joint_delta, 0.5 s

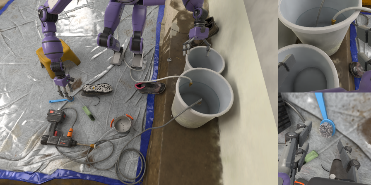R joints 35 56 -25 80 -134 33 -58, 506 -387 90, 30 9 -95, -94 20 -28, 67. L joints -28 17 48 132 -90 30 -29, 305 509 477, 79 10 -60, 22 -97 13, 128. Torso joints 23. Camera 1067 238 1265, -49 -5 -87, -15 99 3

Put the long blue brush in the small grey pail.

R563450454368555447424500 L500500500500500500499500
